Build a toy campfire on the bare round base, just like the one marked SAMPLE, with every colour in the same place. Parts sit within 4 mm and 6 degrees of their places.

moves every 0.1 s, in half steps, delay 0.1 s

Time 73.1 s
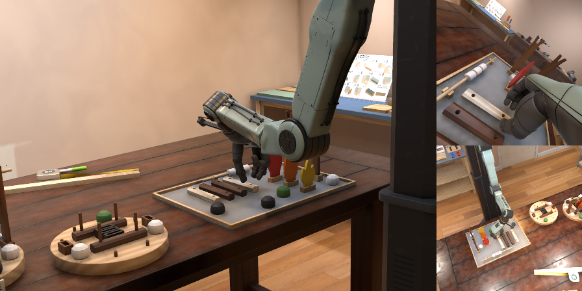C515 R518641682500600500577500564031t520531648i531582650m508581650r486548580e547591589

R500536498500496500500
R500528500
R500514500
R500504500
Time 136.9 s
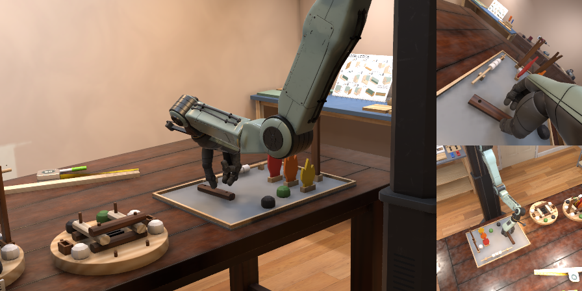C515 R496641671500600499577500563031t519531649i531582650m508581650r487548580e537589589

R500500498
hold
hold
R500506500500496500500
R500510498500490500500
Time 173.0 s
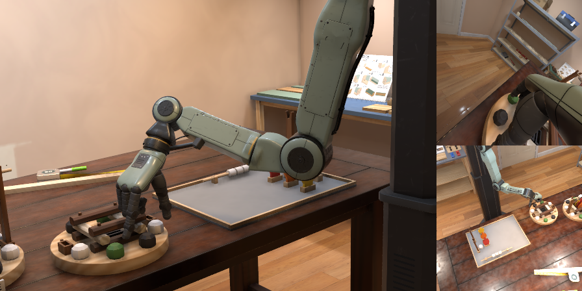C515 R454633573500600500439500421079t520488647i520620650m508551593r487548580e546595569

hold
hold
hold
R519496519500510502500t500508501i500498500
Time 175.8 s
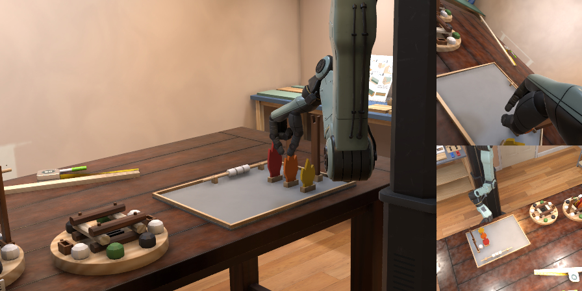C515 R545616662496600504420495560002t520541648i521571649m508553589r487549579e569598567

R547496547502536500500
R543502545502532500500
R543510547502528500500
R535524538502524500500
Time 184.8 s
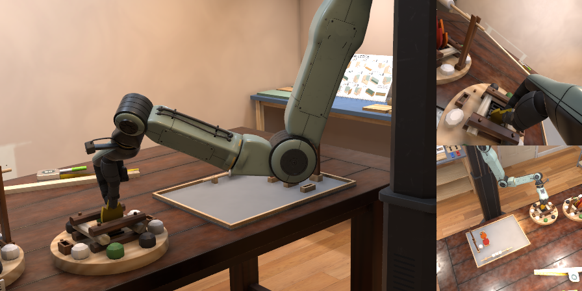C515 R433622582497600506447494584000t519546648i522567650m508554576r486548572e536593558

R500520500
R502520500
R500514500
R500508500
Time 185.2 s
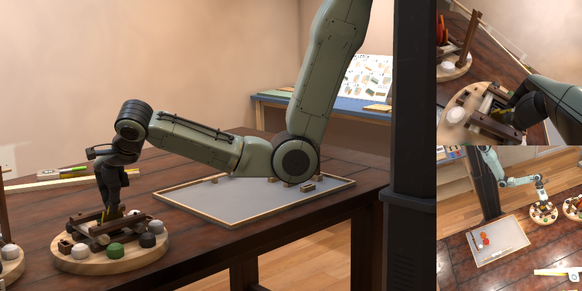C515 R433625582497600506447494584000t519546648i522567650m508554576r486548572e537593558

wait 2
R500502500
Rt502513496i502487496r500499501
Rt501504499i501495499
Rt500499500i500500499r500501500
Ri500500499r500501499
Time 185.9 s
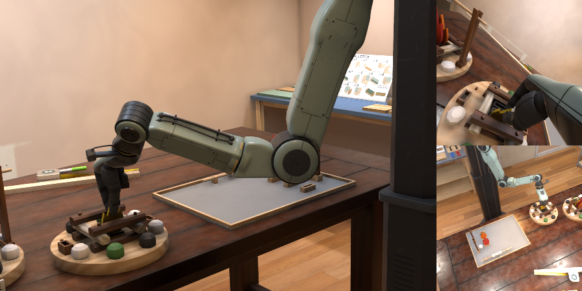C515 R433625582497600506447494584000t519546648i522568651m508554576r486548573e538593558

Rt500499500i500501500
Ri500501500
Rt500498500i499503500
Rt500495500i499505500m500498503r500500502
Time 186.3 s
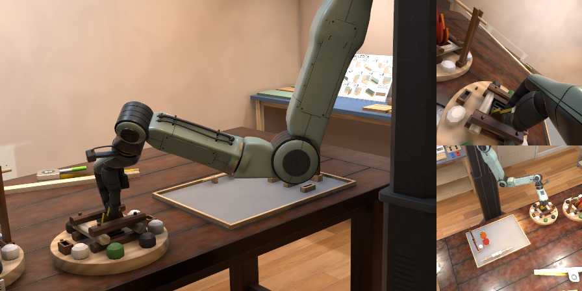C515 R433626582497600506447494584000t519544649i522569650m508554576r486549572e538593558

Rm500500505r501500505
Ri500502500m500499509r501500506
R500498500
R500488500m500501505r500500503
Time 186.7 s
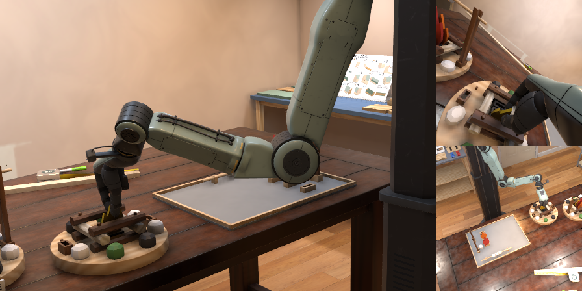C515 R433626582497600506447494584006t519539649i521574650m508553581r487548577e538593558

R500478500m500500503
R500466500m500500503
R504458504
R526460524m500500502
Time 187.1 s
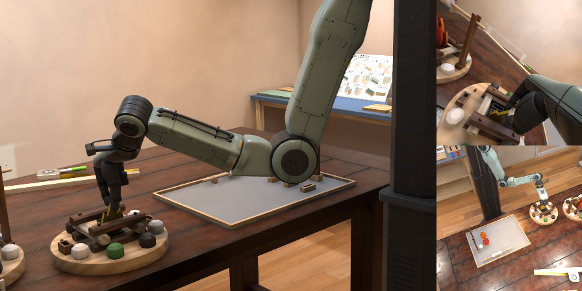C515 R433621582497600506447493584005t519539649i521574650m508553587r487548580e536593558

R549466547
R566480564
R575490573
R579498577
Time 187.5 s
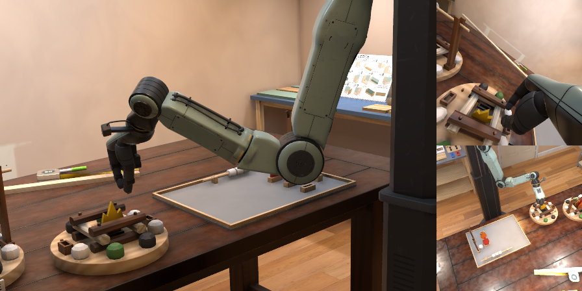C515 R443614591497600506447494584005t519539649i521574650m508553589r487548580e543595561

R577498575
R577498573
R577498575
R577498575
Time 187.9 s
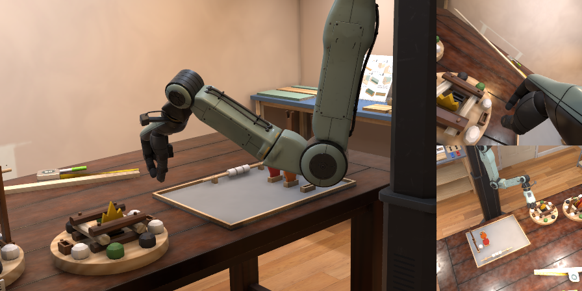C515 R461613608497600505447494584005t519539649i521574650m508553589r487548580e557597563

R577498575
R577498575502502500500
R577500573
R577500573
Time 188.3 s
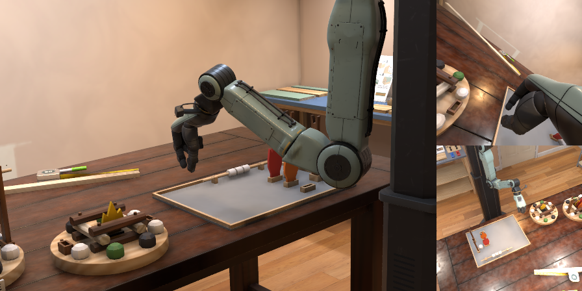C515 R478613624497600505447494584005t519539649i521574650m508553589r487548580e566598561

R577498575
R577498575
R577498575
R577498575
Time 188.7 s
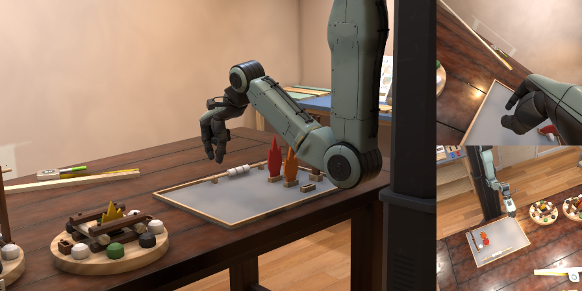C515 R496612641496600505447494585005t519539649i521574650m508553589r487548580e569598559

R577498575
R577498575
R575496575
R575498575
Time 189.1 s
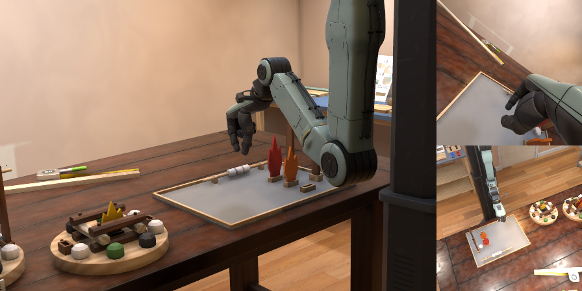C515 R514612657496600506447493584005t519539649i521574650m508553589r487548580e567598562

R577498575
R577498573
R577498573
R577500573
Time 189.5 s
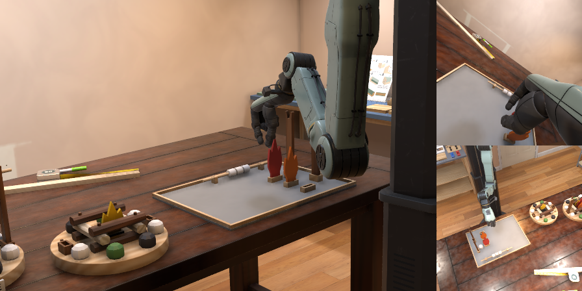C515 R531611674496600506447493585005t519539649i521574650m508553589r487548580e566597573

R573502571
R558512554
R538520535
R517516517502502498500
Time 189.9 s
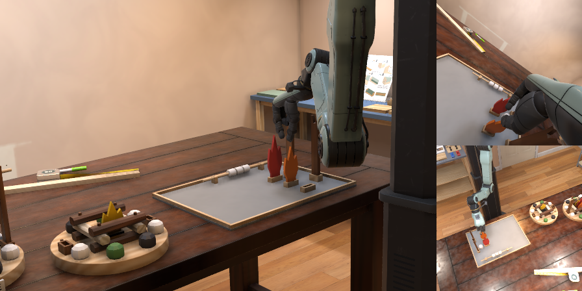C515 R547613689496600506447493585005t519539649i521574650m508553589r487548580e569595585

hold
hold
hold
hold
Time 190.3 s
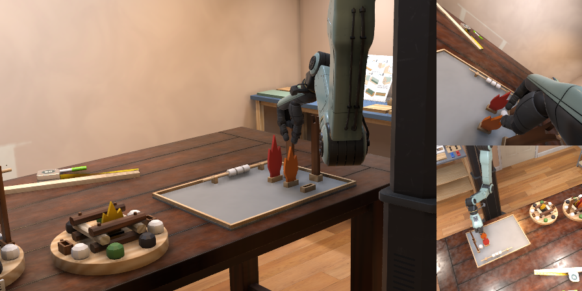C515 R550615691497600506448493585005t519539649i521574650m508553589r487548580e569595586

R500524500
R498546498
R498546496
R500534498
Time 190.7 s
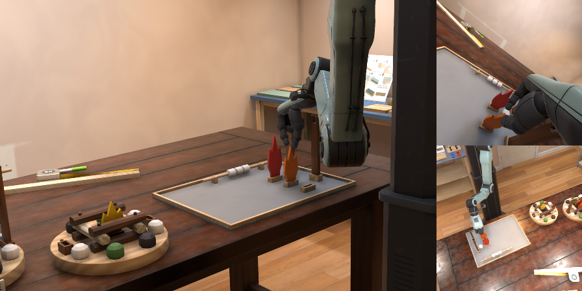C515 R550618691497600506448493585005t519539649i521574650m508553589r487548580e569595584

R500518500
R500506500
hold
R500500500
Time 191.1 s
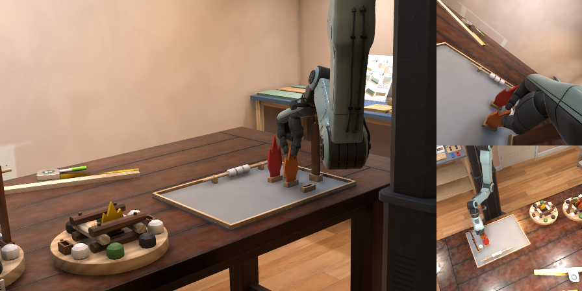C515 R549625690497600506448493585005t519539649i521574650m508553589r487548580e569596582

Rt500502500i500498500
Rt500505500i500495500
Ri500495500
Rt500505500i500494500
Rt501504500i501494500
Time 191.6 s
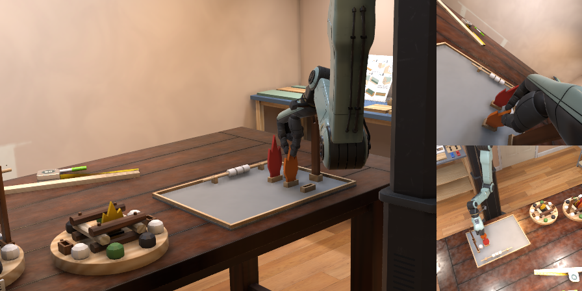C515 R549625691497600506448493585000t519543649i521570650m508553589r487548580e569596582

Rt500501499i500498499
Rt501507498i501492497m500500499r500500499
Rt501514495i502487494m500500496r500500496
Rt502518493i503483493
